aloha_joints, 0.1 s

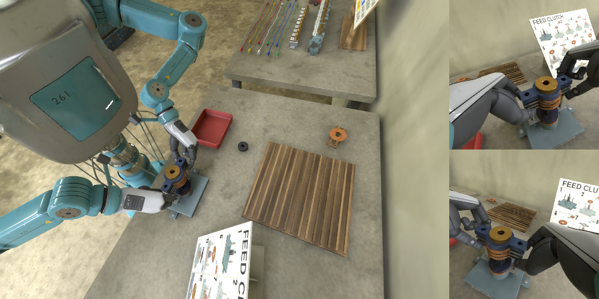R joints 35 37 -40 111 44 -60 50, 488 -101 110, -5 50 -87, 99 14 2, 7, tips 15 31 124, 15 61 125, 7 44 63. L joints 72 30 -92 114 22 -66 115, 473 -3 110, 9 -49 -87, -99 -14 -2, 6, tips 15 -32 124, 15 -62 125, 7 -44 63. Torso joints 370. Base. Camera 769 -185 638, -33 45 -83, 87 48 -9
[1.249, 0.520, -1.610, 1.990, 0.379, -1.149, 2.010, 0.06, 0.015, -0.032, 0.124, 0.015, -0.062, 0.125, 0.007, -0.044, 0.063, 0.615, 0.654, -0.703, 1.944, 0.776, -1.054, 0.869, 0.07, 0.015, 0.031, 0.124, 0.015, 0.061, 0.125, 0.007, 0.044, 0.063, 0.370, 0.000, 0.000, 0.000]

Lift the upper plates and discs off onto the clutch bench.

[1.299, 0.535, -1.583, 2.033, 0.447, -1.185, 1.992, 0.00, 0.019, -0.066, 0.108, 0.021, -0.031, 0.109, 0.007, -0.045, 0.063, 0.660, 0.659, -0.688, 1.984, 0.806, -1.120, 0.896, 0.00, 0.019, 0.065, 0.108, 0.022, 0.029, 0.108, 0.006, 0.044, 0.063, 0.372, 0.000, 0.000, 0.000]
